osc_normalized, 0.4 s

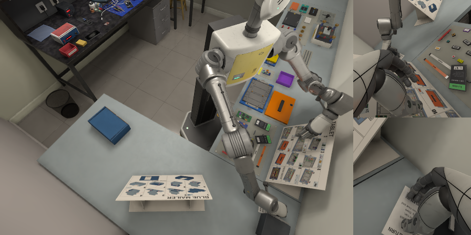R 777 -133 17, -2 3 -100, 69 73 1, 44, tips 14 22 134, 25 81 136, 6 83 135, -11 43 72. L 521 181 203, -2 1 -100, -37 93 1, 38, tips 14 -24 134, 26 -77 136, 7 -77 135, -11 -43 72. Base. Camera 594 -622 1092, -44 20 -87, 41 91 0

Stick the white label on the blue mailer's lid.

[-0.047, -0.007, 0.000, 0.000, 0.000, 0.000, 0.16, 0.000, 0.000, 0.000, 0.000, 0.000, 0.000, 0.006, -0.001, -0.006, 0.000, 0.000, 0.000, -0.001, -0.002, 0.001, 0.000, 0.000, 0.000, 0.26, 0.000, 0.000, 0.000, 0.000, 0.000, 0.000, 0.000, 0.000, 0.000, 0.000, 0.000, 0.000, 0.000, 0.000, 0.000]
